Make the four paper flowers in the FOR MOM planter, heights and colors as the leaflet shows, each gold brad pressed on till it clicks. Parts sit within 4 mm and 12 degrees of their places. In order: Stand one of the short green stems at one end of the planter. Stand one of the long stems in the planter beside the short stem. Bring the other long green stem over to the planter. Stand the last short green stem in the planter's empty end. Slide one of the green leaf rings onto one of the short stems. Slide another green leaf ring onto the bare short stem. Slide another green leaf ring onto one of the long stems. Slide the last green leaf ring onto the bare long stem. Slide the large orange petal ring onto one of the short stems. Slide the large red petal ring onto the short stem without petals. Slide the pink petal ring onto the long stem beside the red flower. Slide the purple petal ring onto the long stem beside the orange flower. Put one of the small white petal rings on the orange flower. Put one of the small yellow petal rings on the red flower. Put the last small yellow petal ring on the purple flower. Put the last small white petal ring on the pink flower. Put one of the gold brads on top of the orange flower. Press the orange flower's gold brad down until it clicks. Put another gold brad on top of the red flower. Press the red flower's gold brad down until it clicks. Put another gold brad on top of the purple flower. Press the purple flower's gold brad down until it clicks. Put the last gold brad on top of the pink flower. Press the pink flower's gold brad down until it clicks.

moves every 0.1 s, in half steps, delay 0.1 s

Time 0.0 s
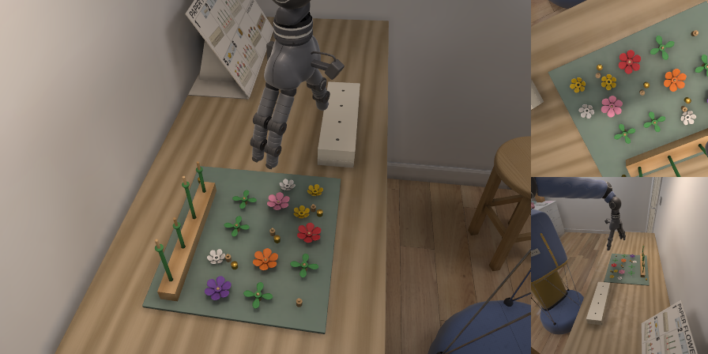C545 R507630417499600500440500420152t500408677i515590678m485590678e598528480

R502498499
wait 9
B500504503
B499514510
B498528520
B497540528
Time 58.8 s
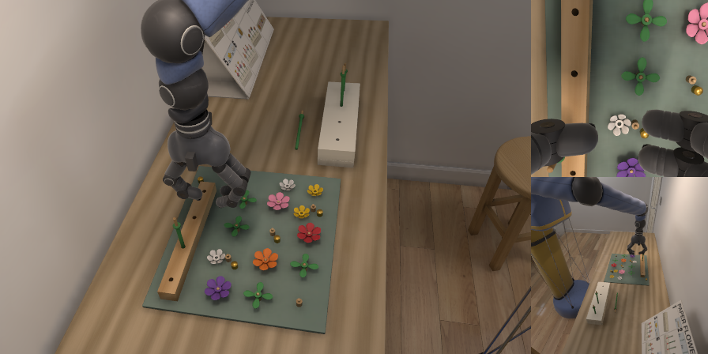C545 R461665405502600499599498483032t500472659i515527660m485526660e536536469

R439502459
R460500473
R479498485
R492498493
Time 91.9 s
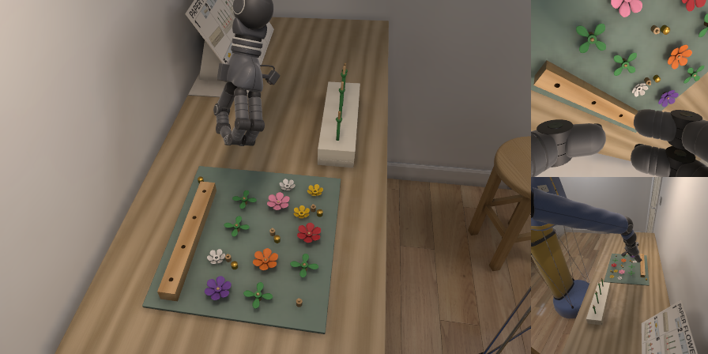C545 R474652433477585453553470421020t500478659i515520660m485520660e581531521

R501512496522470503500
R500514494522470503500
R499516496523468501500
R500514494523468501500
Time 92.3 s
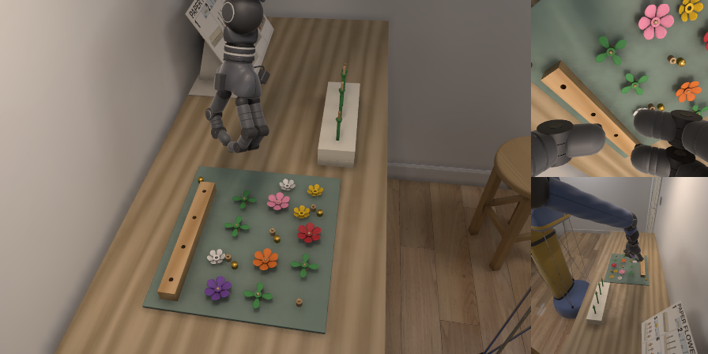C545 R474656433485592463571484431020t500478659i515520660m485520660e571525513

R500514494523470501500e451472454
R501516496519474499500e454478453
R501514496515480500500
R501508496508490500500
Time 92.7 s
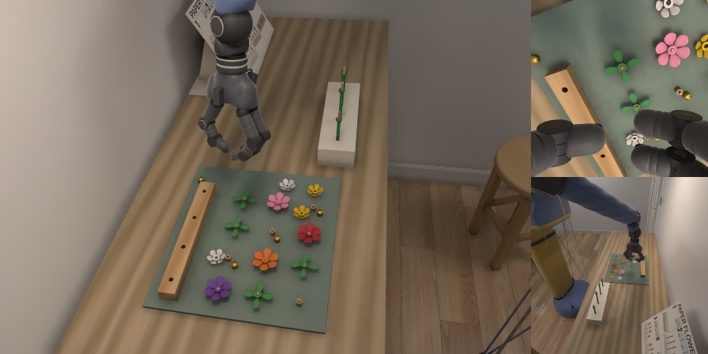C545 R474659433491596474584493446020t500478659i515520660m485520660e561519503

hold
hold
hold
hold
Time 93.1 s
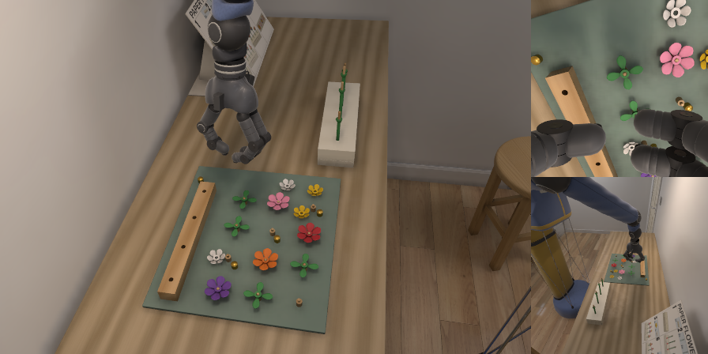C545 R474661433492597478587496452020t500478659i515520660m485520660e559518501

hold
R502498494
hold
R501498496
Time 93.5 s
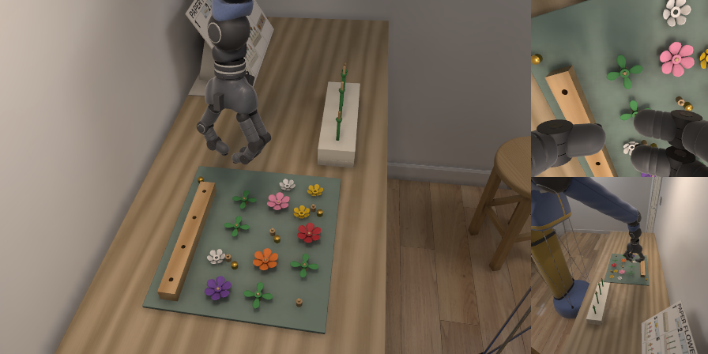C545 R474661433492597478587496451020t500478659i515520660m485520660e558518501

hold
hold
R501518496502498501500t500495500i500506500m500506500
R501540496504496499500t500487500i500513500m500513500
R501550498509488497500t500488500
